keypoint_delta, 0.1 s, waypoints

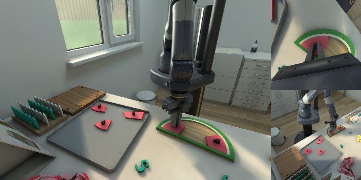R 151 376 451, 0 100 -1, 89 0 46, 12. Base. Camera 1209, -2 44 90, 100 4 0

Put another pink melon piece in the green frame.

R500500501483500491516500507 B501500500
